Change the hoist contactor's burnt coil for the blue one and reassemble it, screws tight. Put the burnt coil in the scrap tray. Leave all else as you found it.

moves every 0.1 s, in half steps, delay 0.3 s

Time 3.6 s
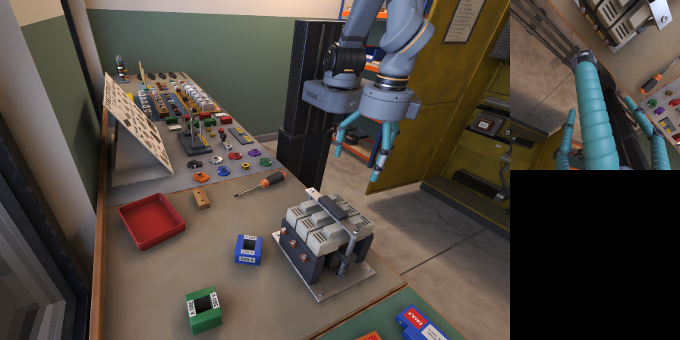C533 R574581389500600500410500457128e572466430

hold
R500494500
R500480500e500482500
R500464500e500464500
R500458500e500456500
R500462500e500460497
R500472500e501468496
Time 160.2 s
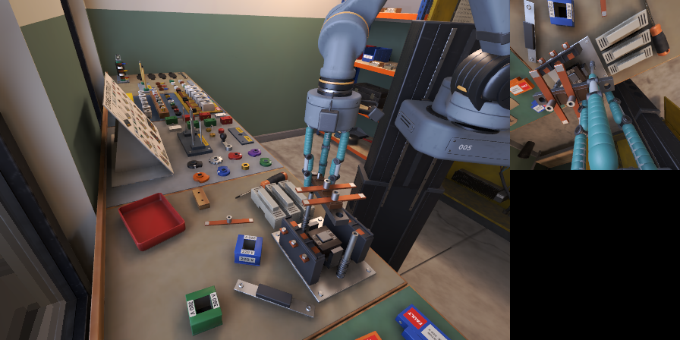C533 R541581369503600495442506581042e570458367

R490508561500580500500
R491512555500574502500
R492522547498564502500
R493534539498552502500
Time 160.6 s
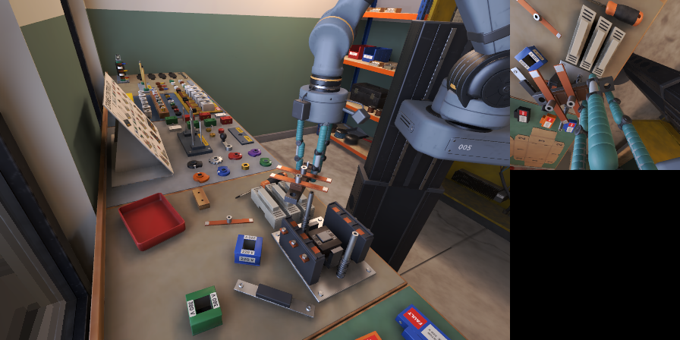C533 R538583383501600496501504600042e567459375

R493548527499536504500
R497560516499522504500
R501568506
R500570502
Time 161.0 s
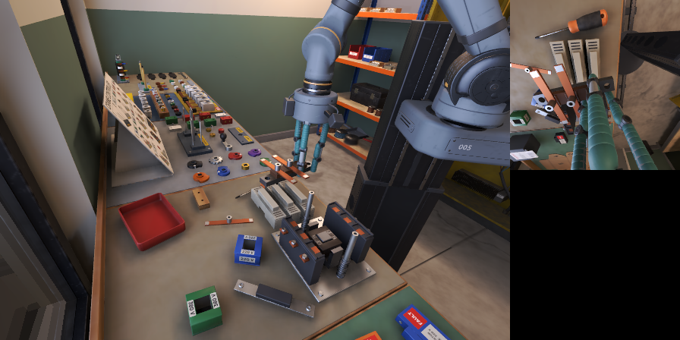C533 R536588393499600495548504588042e563463383

R498550500
R500522498
R500502500
hold
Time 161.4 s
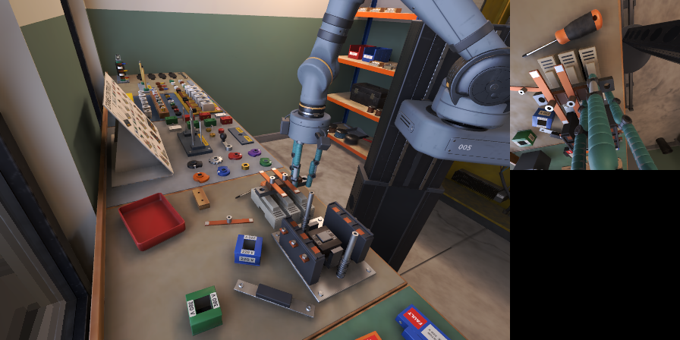C533 R536604396499600496557504582042e554474390

hold
R498504498500502502510
hold
hold
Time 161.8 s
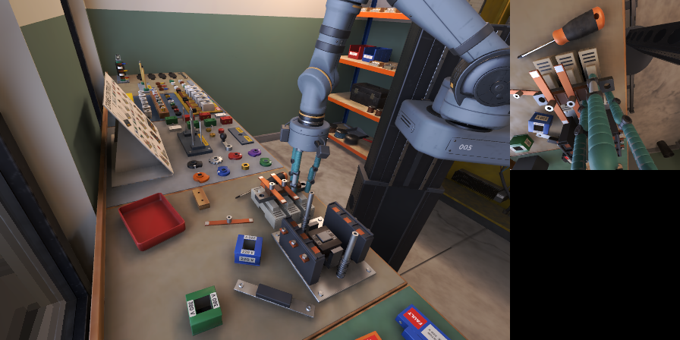C533 R536607396498600496556504583042e553477390

hold
hold
hold
R500490498
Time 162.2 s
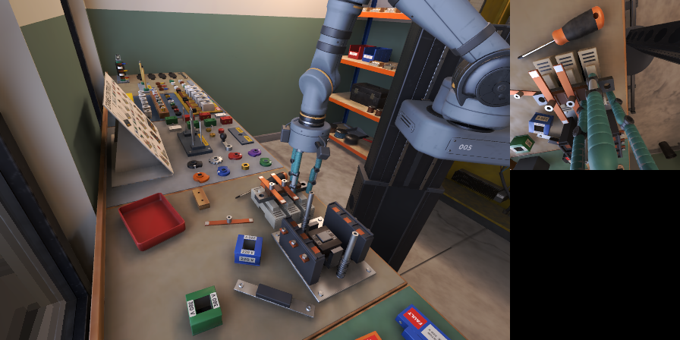C533 R536607396497600497557505582051e554477390

R500470498
R500444498498498500500
R502420498500496500500
R504416488500488500505
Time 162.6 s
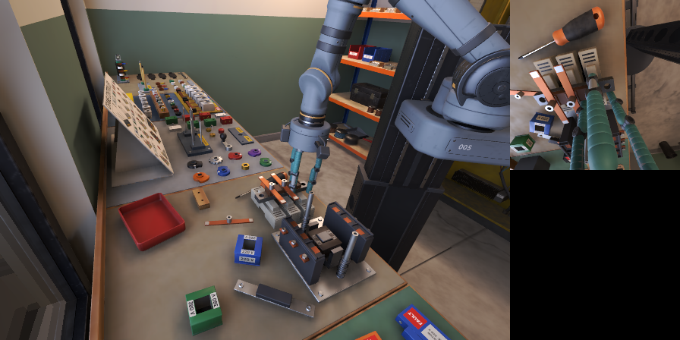C533 R536606396497600497557505582052e554476390

R507428473500474500500
R512450455502458502511
R514468440501442504500
R518482428503428505507
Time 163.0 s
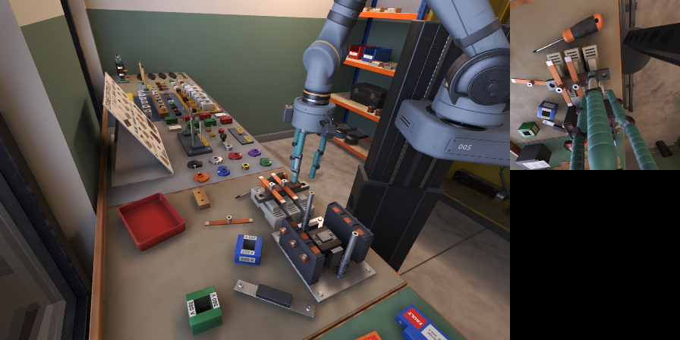C533 R536591395496600496554505584052e562465385

R520490420503420505500
R520496416505416507508
R521498414505414507500e542500442
R520500416505418507508
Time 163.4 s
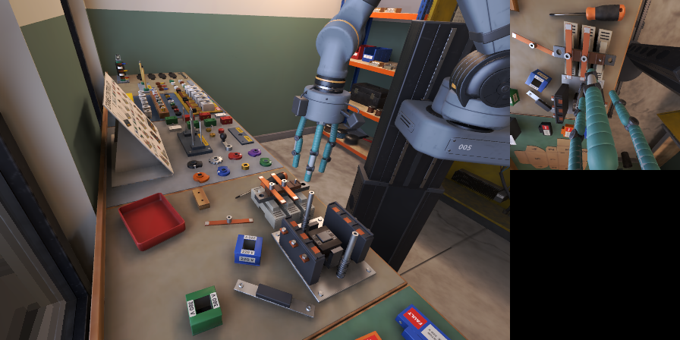C533 R539583383494600496516505599067e570459375

R522500418505420507500
R516506428505428507500e527504458
R512518441505440505500e514516464
R509534459503458505500
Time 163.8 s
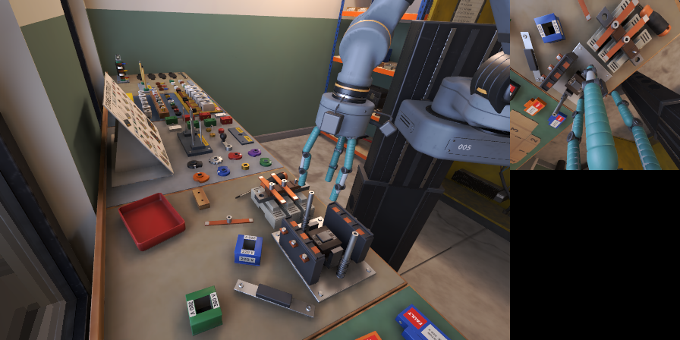C533 R543583367492600496461501592076e578458363

R506550477502476502500
R502554490500490502500
R498546498
R502528500
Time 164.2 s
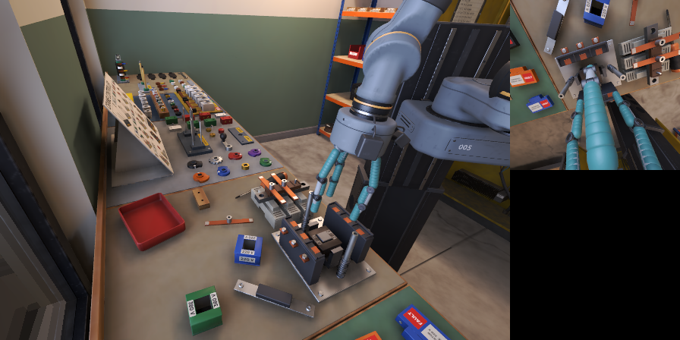C533 R546587352489599495420494560080e581461355

R502510500
hold
hold
R498528500
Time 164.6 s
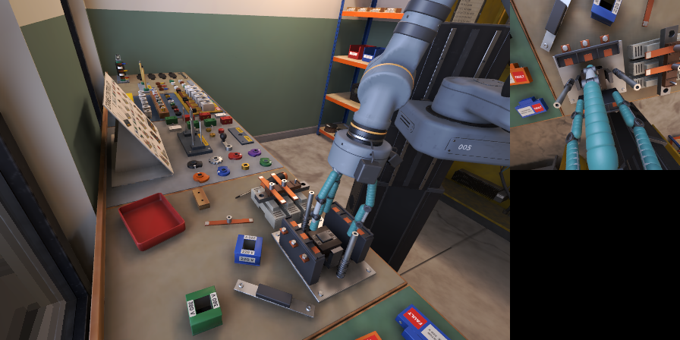C533 R547596351489599495418494556080e576468355

R498554500
R500560500
R500548500500502500500
R500526500
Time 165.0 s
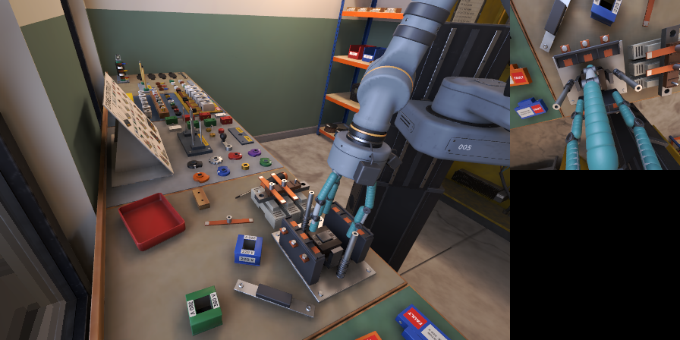C533 R546599351489599495418494557080e576470355

R500508500
hold
hold
hold
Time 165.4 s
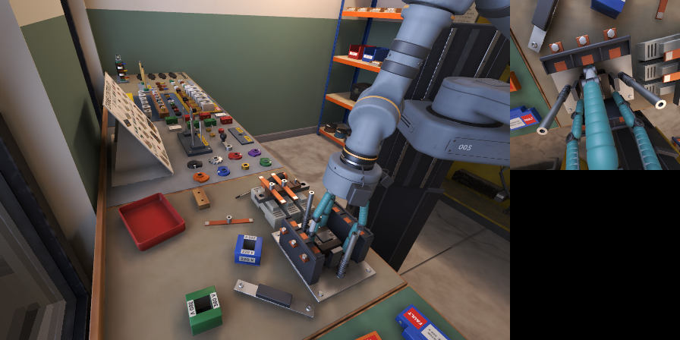C533 R546609351489599495418494557080e574480355

R498500500500500500477
hold
R500500500
hold
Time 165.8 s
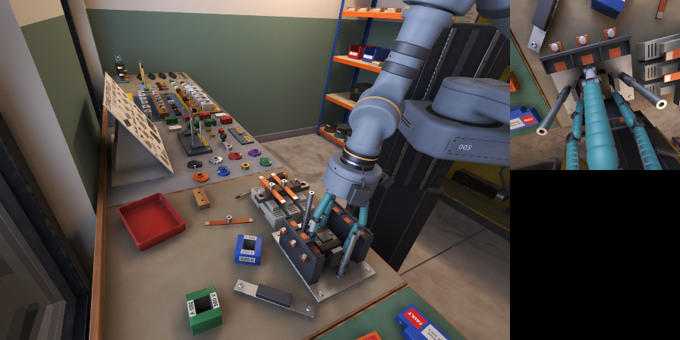C533 R546609351489599495418494557080e574480355

hold
hold
hold
hold
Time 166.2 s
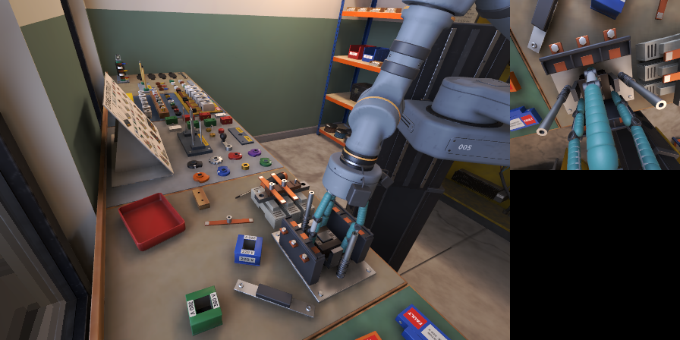C533 R546609351489599495418494557071e574480355

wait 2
R500490500
R500472500
R498436500
R498404500
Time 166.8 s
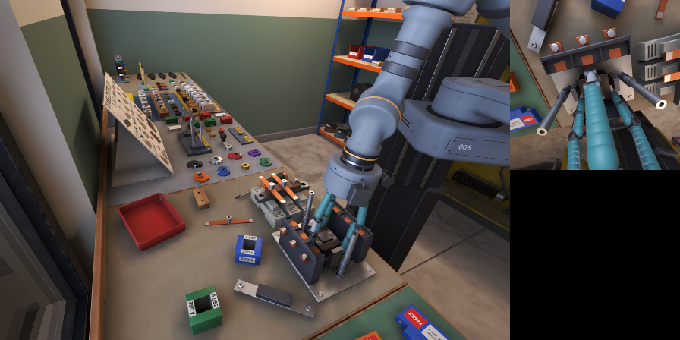C533 R546609351489599495418494557070e574480355

R500392500
R498394502
R489408504500498500500
R476424508
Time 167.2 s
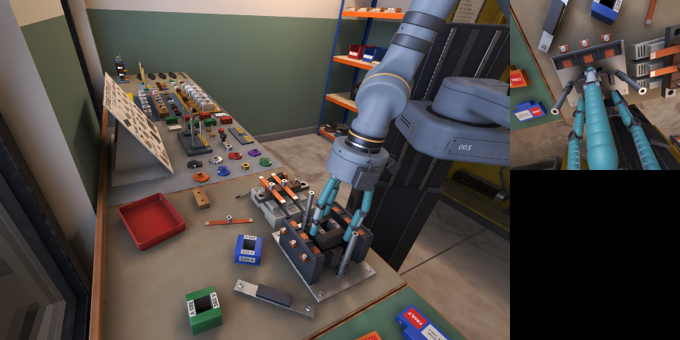C533 R546597351489599495418494557070e576468355

R454454510500498502500
R431482515499496504500
R412506518499494504500
R401520520499492506500
